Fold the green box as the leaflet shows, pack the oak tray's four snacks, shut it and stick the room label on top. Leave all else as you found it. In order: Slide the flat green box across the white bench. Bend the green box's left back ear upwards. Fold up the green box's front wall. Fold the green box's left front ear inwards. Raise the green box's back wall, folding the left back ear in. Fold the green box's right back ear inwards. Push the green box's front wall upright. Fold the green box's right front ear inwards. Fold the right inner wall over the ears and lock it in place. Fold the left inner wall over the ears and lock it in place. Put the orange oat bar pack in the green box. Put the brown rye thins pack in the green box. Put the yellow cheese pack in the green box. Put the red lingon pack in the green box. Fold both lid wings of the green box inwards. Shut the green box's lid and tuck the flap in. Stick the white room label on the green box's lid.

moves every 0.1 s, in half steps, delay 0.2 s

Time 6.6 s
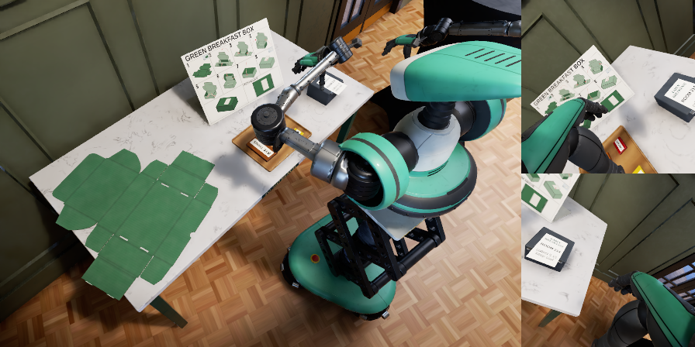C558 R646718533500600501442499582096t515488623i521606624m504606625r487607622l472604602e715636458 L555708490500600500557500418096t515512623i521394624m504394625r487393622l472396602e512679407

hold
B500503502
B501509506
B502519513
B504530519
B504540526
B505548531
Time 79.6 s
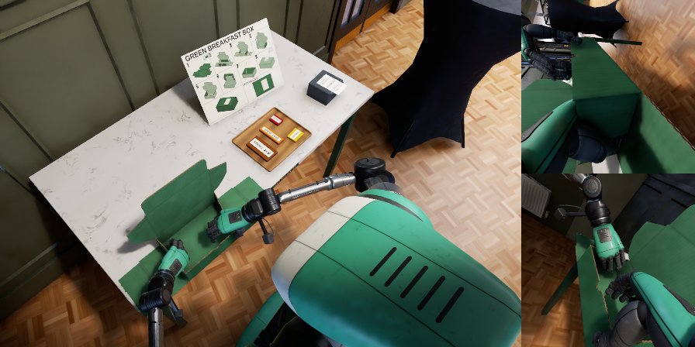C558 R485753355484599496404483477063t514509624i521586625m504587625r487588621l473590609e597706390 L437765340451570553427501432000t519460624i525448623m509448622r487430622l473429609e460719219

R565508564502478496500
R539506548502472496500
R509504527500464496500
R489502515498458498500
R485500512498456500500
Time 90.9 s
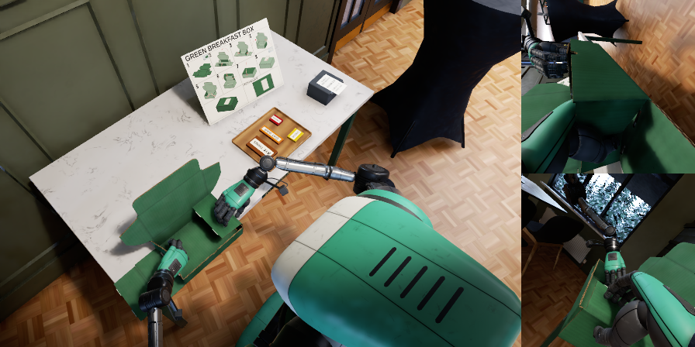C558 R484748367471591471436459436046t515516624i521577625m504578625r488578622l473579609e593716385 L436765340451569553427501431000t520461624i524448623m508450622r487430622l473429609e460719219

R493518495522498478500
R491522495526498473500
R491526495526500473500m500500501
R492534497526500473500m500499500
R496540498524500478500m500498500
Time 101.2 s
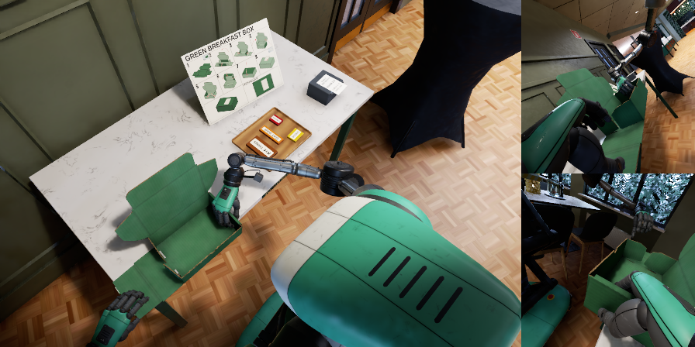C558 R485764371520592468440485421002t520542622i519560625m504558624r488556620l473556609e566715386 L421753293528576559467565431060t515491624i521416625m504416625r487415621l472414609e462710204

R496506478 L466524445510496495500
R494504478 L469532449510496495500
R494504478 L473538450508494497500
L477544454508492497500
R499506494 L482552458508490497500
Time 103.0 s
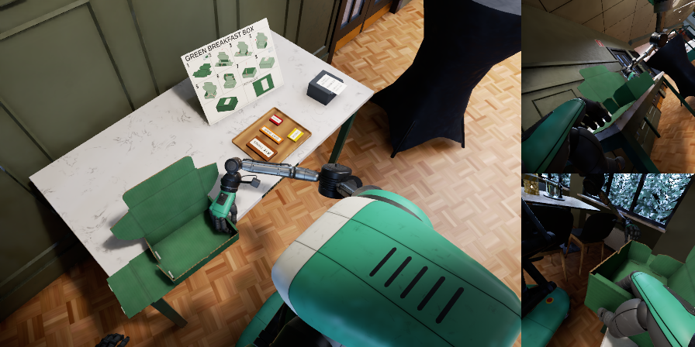C558 R483764366520592467440485421001t521542622i520560625m504557623r488554620l473557609e565716385 L410772272524564573480577439060t515491624i521416625m504416625r487415621l472414609e460718218

L496502500
hold
hold
R502514498
R504506500 L498502502
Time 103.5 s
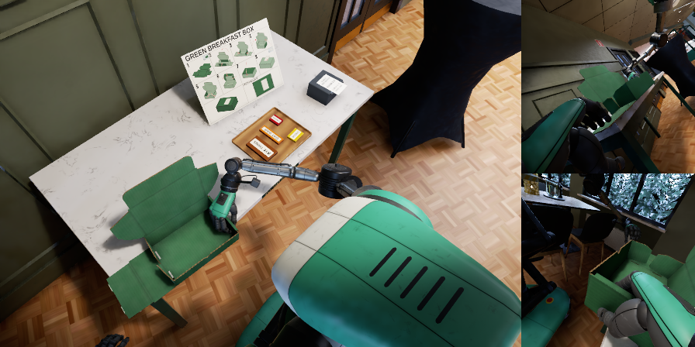C558 R483764366520592467440485421001t521542622i520560625m504557623r488554620l473557609e565716385 L410772272524564573480577439060t515491624i521416625m504416625r487415621l472414609e460718218

R507504511 L503504512
R510504523 L508504519
R513504533 L510504525
R516506537 L510504525
R516506539 L510506525
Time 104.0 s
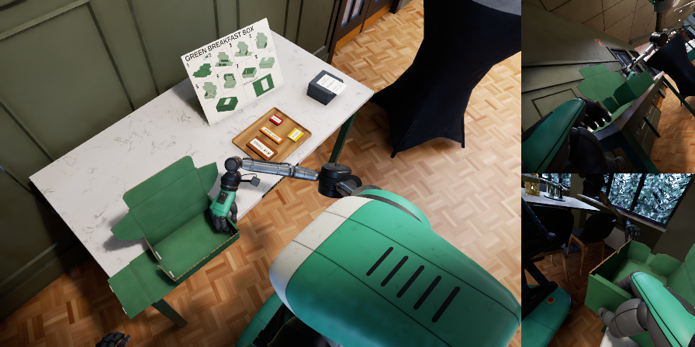C558 R484764368521592467440486421002t520542622i519560625m504557624r488555620l473557609e565715385 L411773274524564573480577439060t515491624i521416625m504416625r487415621l472414609e461719217

R516506539 L510506525e504502498
R516506539 L510506525
R513506535 L508506523
R510506525 L506504516
hold
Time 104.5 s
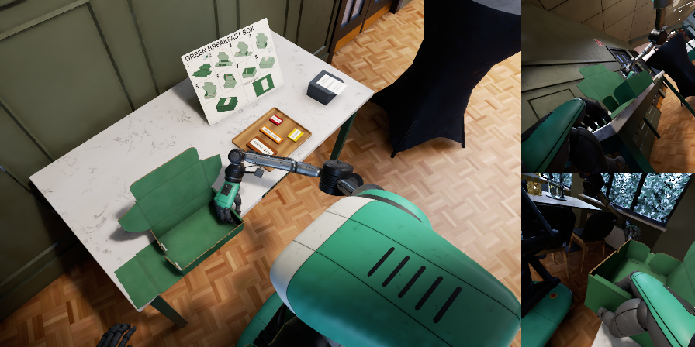C558 R487764376522592467441486421002t520542622i519560625m504557624r488555620l473557609e566714387 L413774280524564573480577439060t515491624i521416625m504416625r487415621l472414609e462720217

R505512506
R504516504
R504522504
R504526504
R504526504
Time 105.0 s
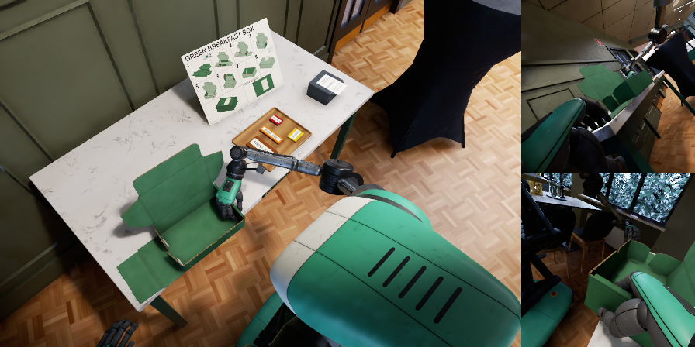C558 R488764378521592467441485421001t521542622i519560625m504557624r488555620l473556609e565714387 L414774282524564573480577439060t515491624i521416625m504416625r487415621l472414609e462720217

R504526504
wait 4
L498502504
hold
hold
hold
R504516504
R504506504
R502504504499496494500
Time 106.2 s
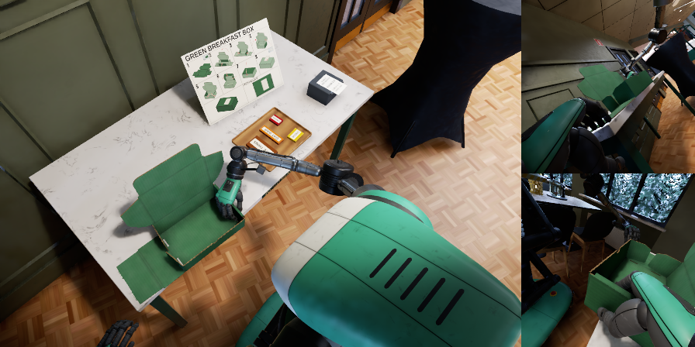C558 R488764378520592467441485421001t521543622i520560625m504557624r488555620l473556609e565714387 L414774282524564573480577439060t515491624i521416625m504416625r487415621l472414609e462720217

R502504504500490496500 L500500502
R500506504500488498500 L508506501500496500500
R500506502500486498500 L516514500500494500500
R500504502500486496500 L520518500500492500500e530514481
R500504502502484496500 L520516500500492500500e532516483
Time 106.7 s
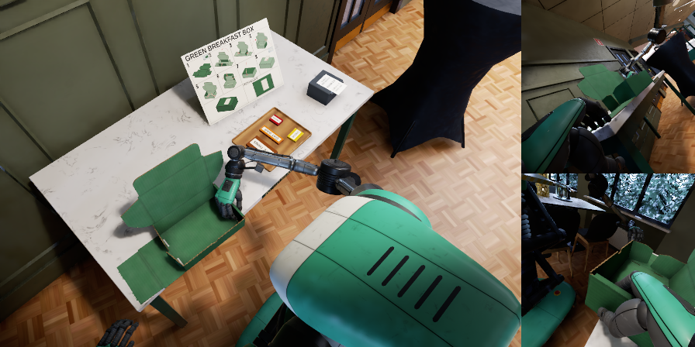C558 R488764379523592468446485417001t521543622i519561625m504557624r488554620l473557609e562713386 L415775282523564573481577438060t515491624i521416625m504416625r487415621l472414609e464721215

R498506502502484498500 L520518500500490500500
R500504502502486498500 L520518500500490500500
L520518500500492500500
R502506502 L520516498500492500500
R502510500500498498500 L520516498500492500500e531514491
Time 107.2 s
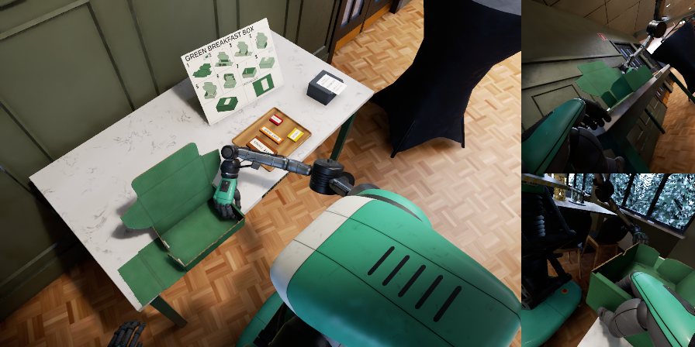C558 R487764379527592471455486412001t522543622i519561625m504556623r488554620l473557609e557712385 L420780282517564575486576437060t515491624i521416625m504416625r487415621l472414609e472724211

R502516500 L518516498500492500500e531516493
R502522500502498498500 L512512501500494500500e522512498
R502526500 L504506502
hold
hold
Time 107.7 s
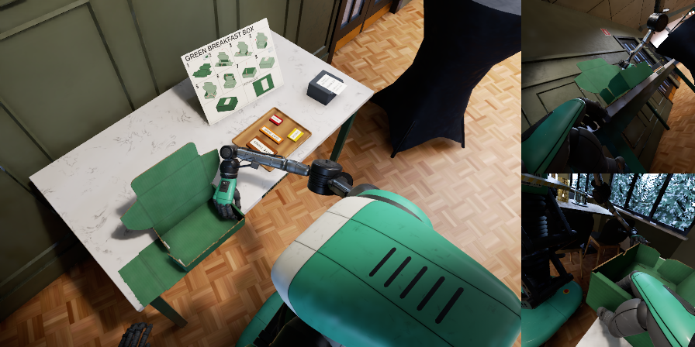C558 R487764379527592471457485411000t522543621i519561625m504556623r488554620l473557609e556711385 L424783282512564576490577436060t515491624i521416625m504416625r487415621l472414609e477727209

hold
R504524500
hold
Rt497524487i501482493m501496498 L497478506496500500500
Rt496520491i501485495m501497499r500501501 L494434517490502501500
Rt495516493i500486496m500498500 L489402535484502504500
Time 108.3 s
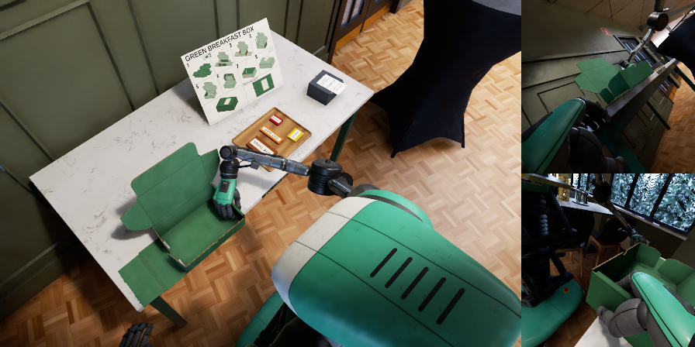C558 R487765379527592472457485411000t523543621i520561625m504556623r488554620l473557609e556711385 L424782282512565575490576436060t515491624i521416625m504416625r487415621l472414609e478726208

Rt495514494i500487496m500499500 L483396554482500502500e481452452
Rt494513495i500488496l499501500 L475410569482498502500
Rt494511495i500489496 L466426584482496502500
Rt494510496m500499500 L457444595484492502500
L454460601484490502500
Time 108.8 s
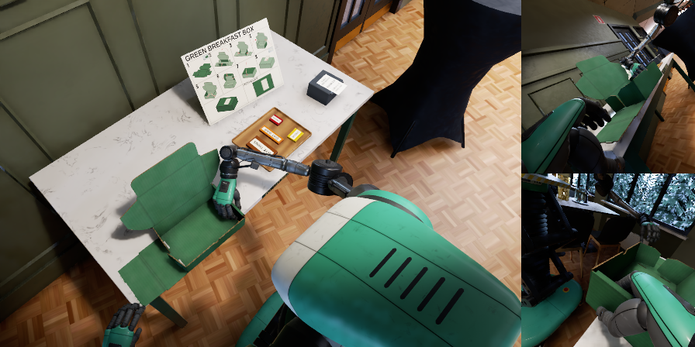C558 R487765379527592472457486411001t523543621i521562625m504557624r488555620l473557609e556712385 L419760295511576564488565425060t515491624i521416625m504416625r487415621l472414609e472717200

Rt494509497i500490497 L450474605486490501500
L448484608488488501500e447498574
L446492608488488501500
L446500608488488501500
L448510606490488501500
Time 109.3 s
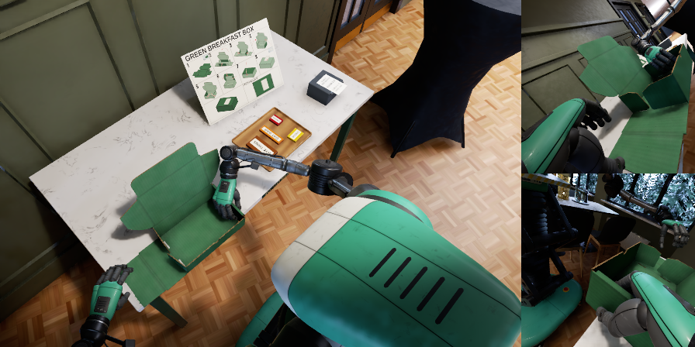C558 R487765379526592473457486411002t523542622i521562625m504557624r488555620l472558609e556711385 L408753320505583555494556417060t515491624i521416625m504416625r487415621l472414609e459716216

L451518599492490503500
L460528584494492503500
L470538565
L482540542498498500500
L490532521
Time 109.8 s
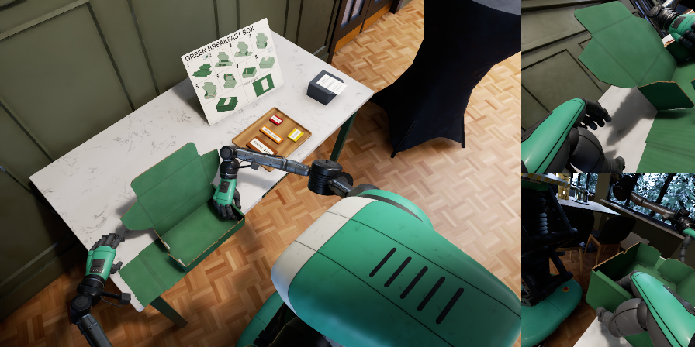C558 R487765379526593473457486411002t523542622i521562625m504557624r488555620l472558609e556712385 L397757342500586550500550414060t515491624i521416625m504416625r487415621l472414609e453716240

L495522507
L498520502
R504516500 L504516498
R504508500 L509510491
R506504499498502496500 L514504483
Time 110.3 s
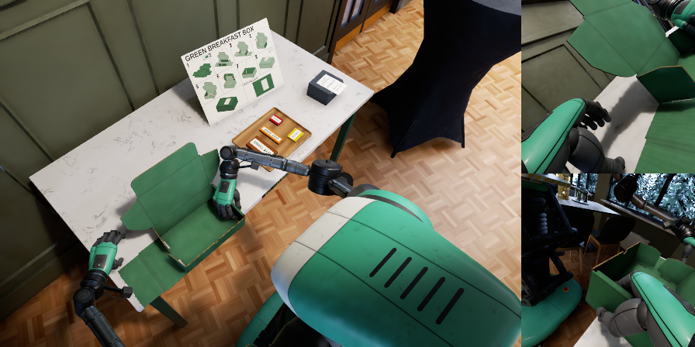C558 R487765379526592473457486411002t523542622i521562625m504557624r488555620l472558609e556711385 L396763344500586550500550414060t515491624i521416625m504416625r487415621l472414609e454717245

R506506497498506496500 L517500472e503504453
R506506495500510496500 L519500468
R506506495500512496500 L517500468t500502500
R506508495498512498500i500493498m500500499e521502506 L517502472
R504508496498514498500e521502506 L515502472t500504500
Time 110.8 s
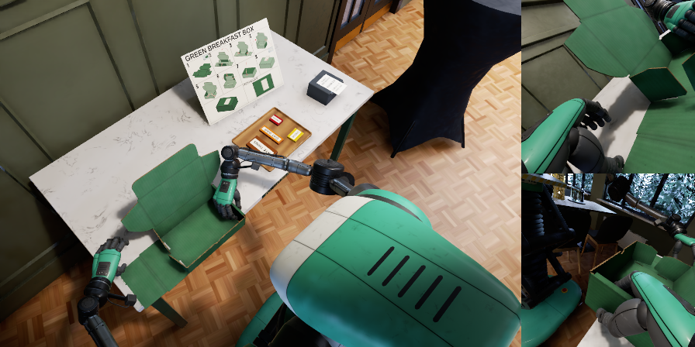C558 R487764379526592471452487413003t522540623i521560625m504557624r488555620l472557609e559712386 L400763338500587550500550413057t515488624i521416625m504416625r487415621l472414609e455718235

R504508496498514498500 L515504472t501505501
R503508494498514498500t497512495 L513502473
R503514494498512498500i500495498 L512502479t502507501
R504524496t498513495m500499500 L507504487
R502528498496506498500 L502504496t502508500
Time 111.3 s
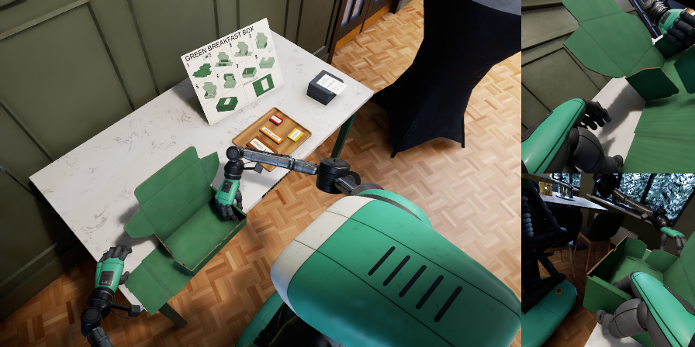C558 R488764378524592470445487418005t521538623i521558624m504557623r488555620l472557609e563713387 L404763332500586550500550414056t514487625i521416625m504416625r487415621l472414609e457719227

Rt496513495i499494498 Lt503509499
R504526498 Lt503510499
Lt503511499
Rl501500500 L498506500498498500500t504511500
hold
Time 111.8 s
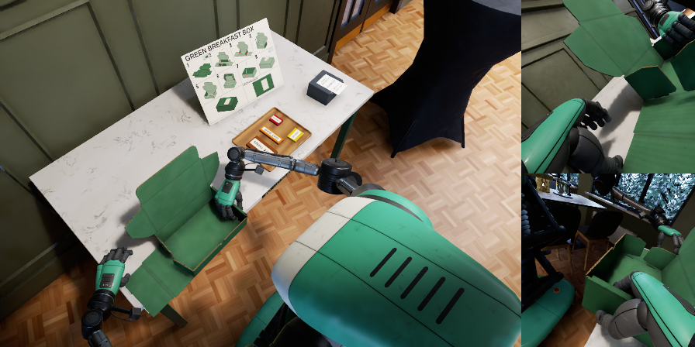C558 R487765378522593471445487418004t522538623i521557624m504557623r488555620l472557609e564713387 L404763331500586551500551414057t514488624i521416625m504416625r487415621l472414609e457719227

Lt504511500
L496504500500502498500
L487486507502506498500t504511500
L478470506506512499500t503511500
L489470471512512499500
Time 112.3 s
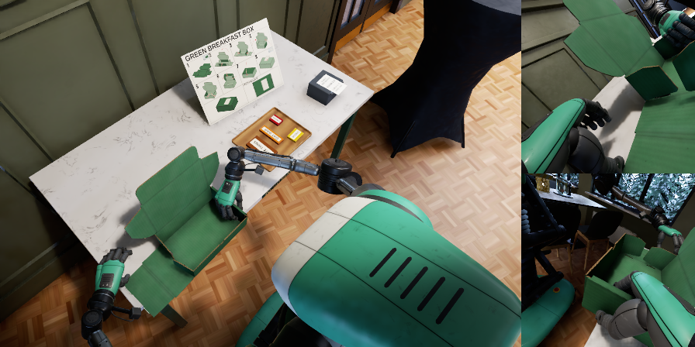C558 R487765378522593471445487418004t522538623i520557624m504556623r488555620l472557609e564713387 L403762331501586551499551414062t517493624i521416625m504416625r487415621l472414609e457718227

L507486429516510498500t498496500
Rr500501500 L522500401516508498500t497492500
L526506399518508498500
L528512401518508496500e538502436
L531520403516510496500t500498500e537500444
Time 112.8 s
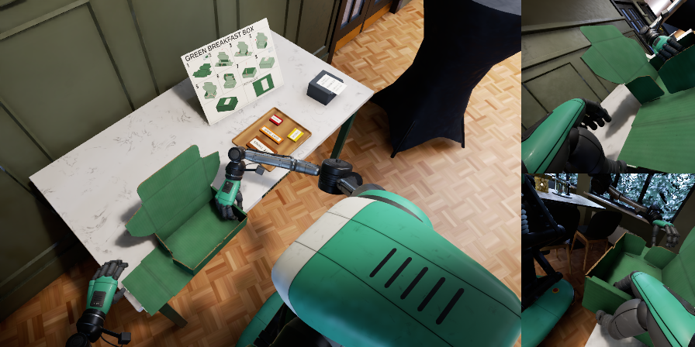C558 R487765378521593470444487418004t522538623i520557624m504557623r488555620l472557609e564713387 L406757315506579561492561421062t515493624i521416625m504416625r487415621l472414609e462719217

L535528406516510498500e538502452
L539540410516508498500t500499500
L542550417516506496500
L545558425514506497500
L541566444512506497500
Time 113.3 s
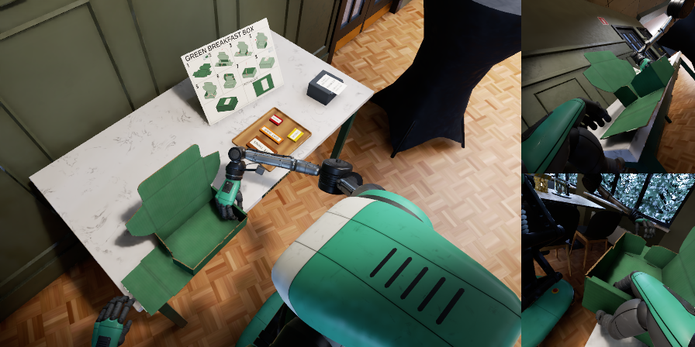C558 R488765378521593470444487418004t522538623i520557624m504557623r488556620l472557609e564713387 L415764292511569571489572432060t515491624i521416625m504416625r487415621l472414609e472721205

L535572464508504497500
L525574491504504498500
L515568509
L505542512
L501520506
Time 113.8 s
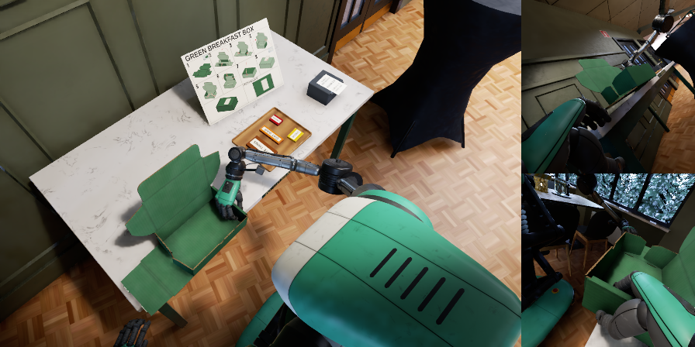C558 R488765378521593470444487418004t522538623i520557624m504557623r488556620l472557609e564713387 L423781284514564575488577437060t515491624i521416625m504416625r487415621l472414609e476727210

Rr499501501
hold
hold
R502524496497502492500 L508500517e503498494
R502524496501502490500 L517500534e510502495
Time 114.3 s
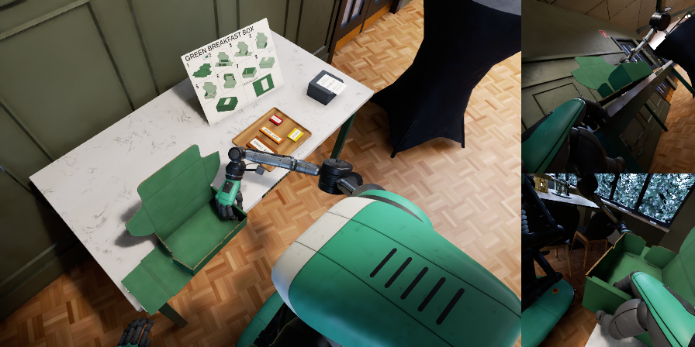C558 R488765378521593470444487418004t521538623i520557624m504557623r488555620l472557609e564713387 L424783285515564575487576437060t515491624i521416625m504416625r487415621l472414609e476727212

R502526496503504488500r500501501 L524500544e514506497
R502526498501504488500 L522496542502502500500e514508499
R504526498 L513470529505506506500e505500491
R504526498 L504444518507512509500m500499501e496490484
L495432513508518515500e485482487
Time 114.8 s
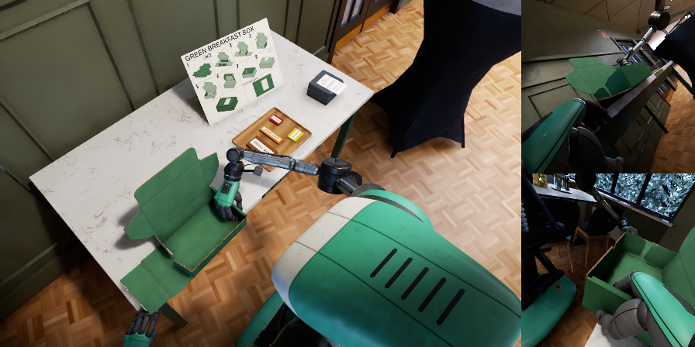C558 R487765378525593474443492418004t521538623i520557624m504557624r488555620l472557609e563712387 L429781293515563576486577438060t515491624i521416625m504416625r487415621l472414609e478728211

L496438517508524519500e474484499
R504526498497502492500 L498440522508528521500
L501442526506530522500m501499500
L503440534502532522500
L506442542498530518500
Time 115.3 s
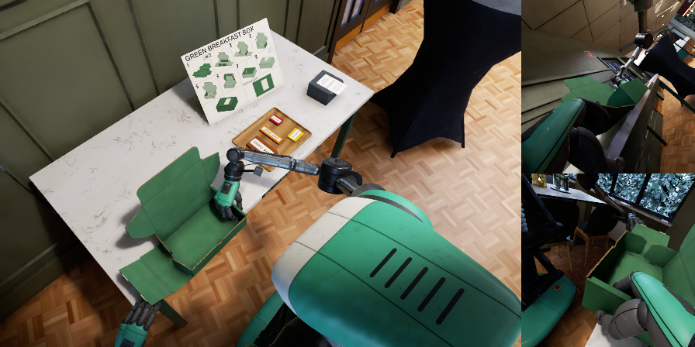C558 R487765378524593473443492418004t521538623i520557624m504557624r488556620l472557609e564712387 L429764297520561576461577449060t515491624i521416625m504416626r487415621l472414609e472724210

L509446553495528509500m500499499
L510452561494524497500
L509460569495520486500
L511468573494514480500
L523476572494508477500e485502548
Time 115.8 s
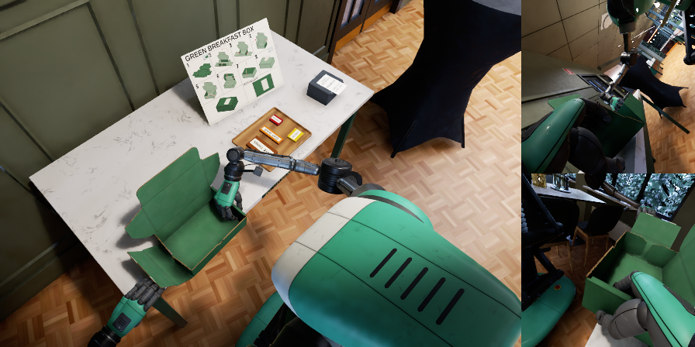C558 R487765378524593473443492418004t521538623i520557624m504557624r488556620l472557609e564712387 L432751309534564568447573458060t515491624i521416625m505416625r487415621l472414609e463722219

L536482565492506479500
L544486562492506483500
L544488558492506485500
L528490539
L510496517498500496500i500498500m500501500
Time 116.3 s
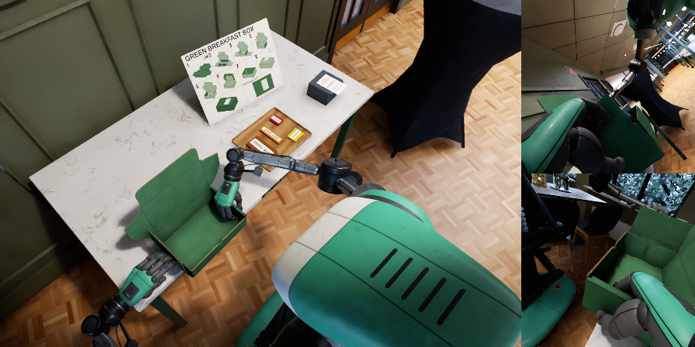C558 R487765378524593474443492418004t521538623i520557624m504557624r488556620l472557609e564712387 L442746325549562561456579456060t515491624i521417625m504415625r487415621l472414609e462724230

hold
Li499496500
hold
L507506511492500505500t500495500i500505500m500505500r500505500l500507500
L521510528477500510500
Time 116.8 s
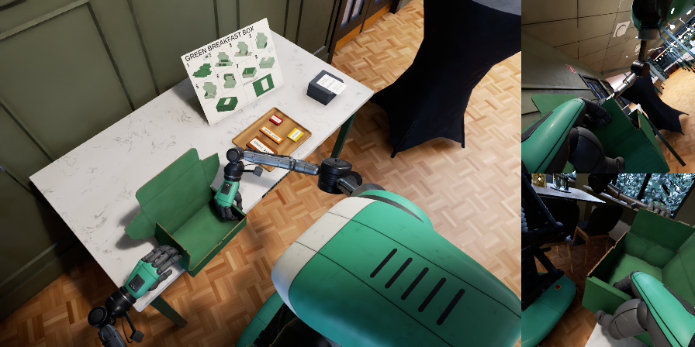C558 R487765378524593474443492418004t521538623i520557624m504557624r488556620l472557609e564712387 L444745327550561561457579456059t515491624i521417625m504416625r487415621l472414609e462724230

L530512539468500517500t500495500r500505500
L528512537466500523500t500496500i500503500m500504500r500504500
L521510530468500527500t500496500m500501500
L512508521468500527500t500490499i500504500m500502500e471472495
L505510514468498527500t501484497i500508499m500504500e472470499
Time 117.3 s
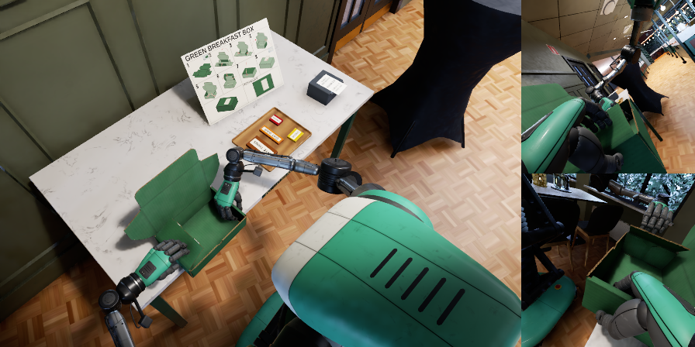C558 R487765378524593474443492418004t521538623i520557624m504557624r488555620l472557609e563712387 L449748333539581544446559440046t515484624i521424625m504423625r487422621l472420609e459721230

L503512510468498527500t500501500i500499501m500501501
L505514512468500527500i500497501
L505520512468500527500t499505501
L505528512468500527500i500498500m499498501
L503536510468500527500t500501500
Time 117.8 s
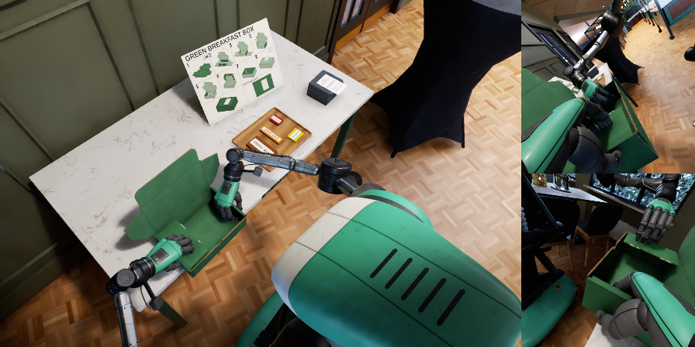C558 R487765378524593474443492418004t521538623i520557624m504557624r488555620l472557609e563712387 L451751334518596520436527428044t515483624i521423626m504425625r487422621l472420609e453714232

L501544508472500523500t500499500
L501550506479500516500m500499500
L498542504489500509500
L498522502i500501500
hold
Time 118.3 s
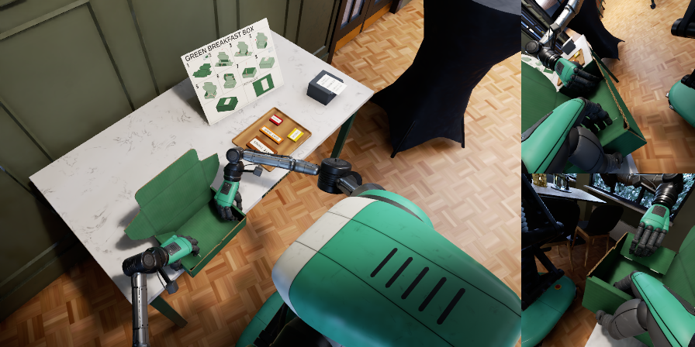C558 R487765378524593474443492418004t521538623i520557624m504557624r488555620l472557609e563712387 L451761335500600500434501425046t515483625i521422626m504422625r487422621l472420609e451714238

hold
Lm501501500
Lt500497500m501500500r500503500l500504500
L496504500498502500500t500495500r500505500l500506500
L494504499498504500500t500495500r500505500l500507500
L494504499500504500500t500493499i500505499m500503499l500502500
L494502497500504500500t500495499i500506499r500501500
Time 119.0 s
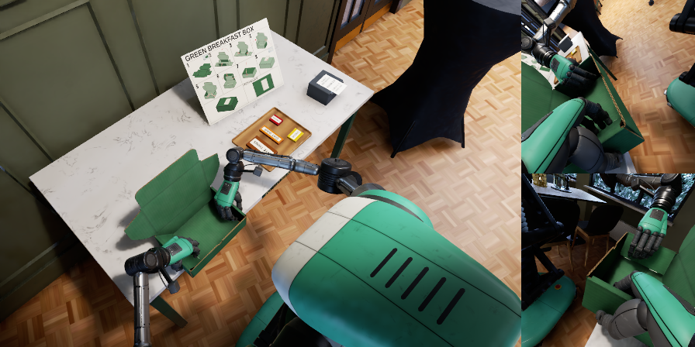C558 R487765378524593474443492418004t521538623i520557624m504557624r488555620l472557609e563712387 L451762334500600500433500426043t515480625i521422626m505422625r487426622l472426609e451714238

L494502497500504500500t500494499i500507499m500503500r500502500l500500501
L494502497500504498500t500494499i500507499m500503500l500501500
L494502497500504498500l500502500
L494502497498504500500t501494499i500507499m500503500r500502500l500502500
L494502497498504500500t501494499i500508499m500503500l500502500
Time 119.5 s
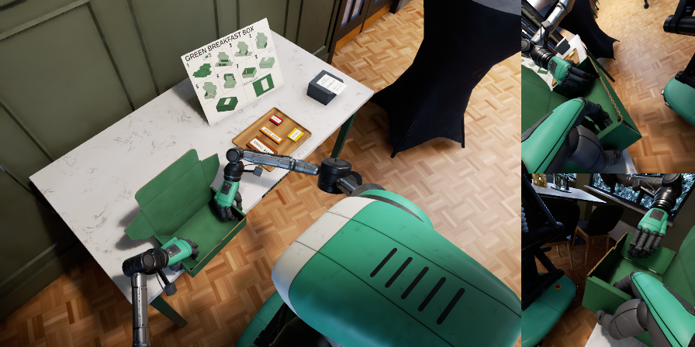C558 R487765378524593474443492418004t521538623i520557624m504557624r488555620l472557609e564712387 L450762333500600500430500428034t515475624i521426625m504425625r487428622l473427609e451713238

L494502497500506500500t501494499i500509499m500504500r500502500l500502500
L491500495507506493500t501493499i500509499m500504499r500502500l500502500
L491500495511504487500t501493498i500509498m500504499l500502500
L489500493512504481500t500492498i500509498m500504499r500502499l500503500
L489500495510504479500t500492498i500511498m500504500r500502499l500503500
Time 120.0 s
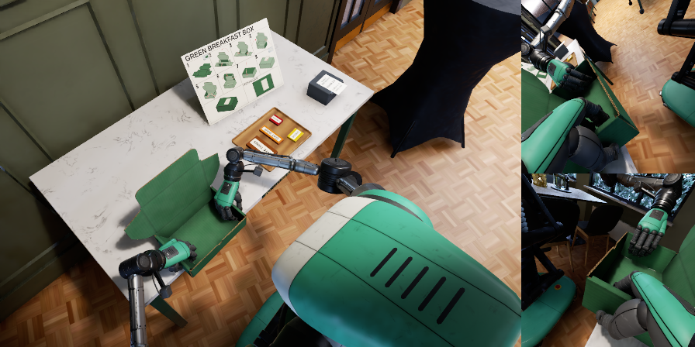C558 R487765378524593474443492418004t521538623i520557624m504557624r488555620l472557609e564712387 L449762332504600504427505431023t516468623i521430625m505430624r487430622l473430609e451714237

L489500495508502477500t500492498i500512497m500504499
L492500497508500475500t501492498i499514497m500505499l500502500
L492502497508498475500t501491497i499515496m500506498l500502500
L492500497508498475500t501490497i499515496m500507498r500501500
L490500499508498477500t502488496i500516495m500508497
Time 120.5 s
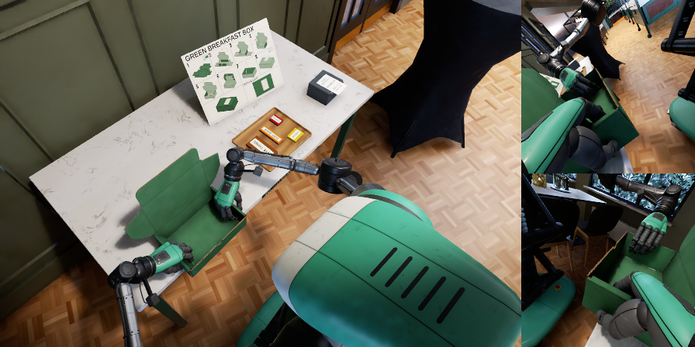C558 R487765378524593473443492418004t521538623i520558624m504557624r488556620l472557609e564712387 L448761331523597512430525433019t515465622i521431626m504432625r487432621l473434609e453716238

L490500499508498477500t502487496i500517495r500502500
L490500497508498475500t502486496i500517495m500508497l500502500
L492500497504498478500t503485495r501503500
L492502501493500487500t503484494i499518494m500508497
L494504503478504496500t503483494r500504499
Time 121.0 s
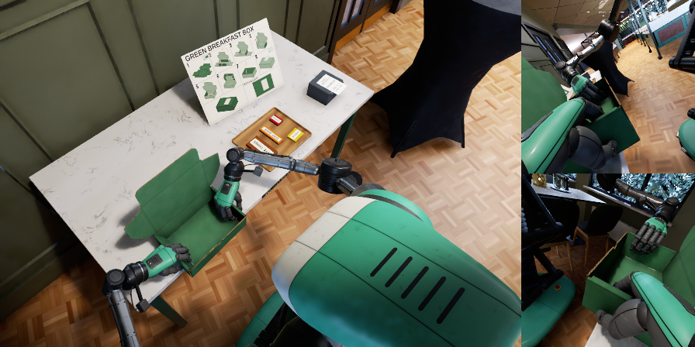C558 R487765378524593473443492418004t521538623i520558624m504557624r488556620l472557609e564712387 L448761331541590517437541434018t514465622i521432626m504433625r487432621l473433610e454718241

L494504505468506503500t504481493i499519494m501509497r500504499
L497504506466506505500t504479493m501510497l499503499
L497506506466506505500t505478492i500520494
L496508504466506505500t505476490i500519493l499502500
L496510502476504502500t505474489i499519493m500509497r500503499
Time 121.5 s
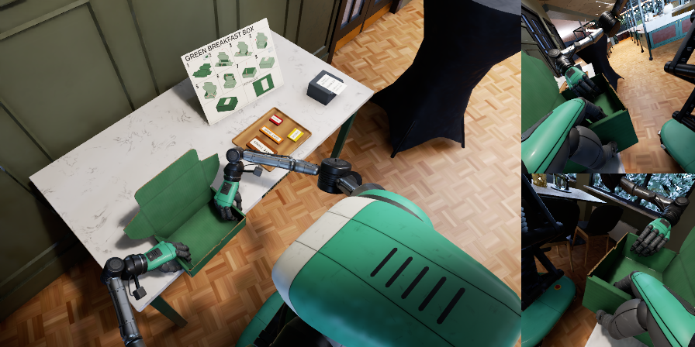C558 R487765378524593474443492418004t521538623i520558624m504557624r488556620l472557609e563712387 L448761332539592495433525430017t514466623i521435625m505434624r488434621l473435609e452714249

L496510498488502501500t505473488
Lt506471488i498519493l500502500
Lt506470487i499520493
Lt506469486i499520492m500509497l500503500
L496510498490504505500
L496510500481510516500t507468484i499522491m500510497r500503499l501503499e490482517
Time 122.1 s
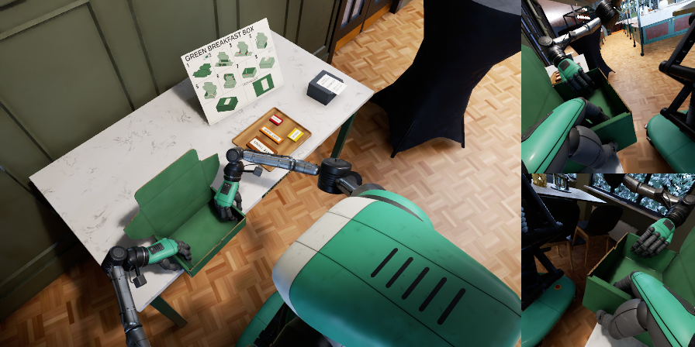C558 R487765378524593474443492418004t521538623i520558624m504557624r488556620l472557609e563712387 L448761332538592486431518430017t514467624i521435625m504435624r487434621l472436609e451712253

L494508501485508515500t507467483l501502499
L490508497504498500500t507465482l501500500
L487506491521490486500
L487504489528486481500l500501500
L489504491528486479500
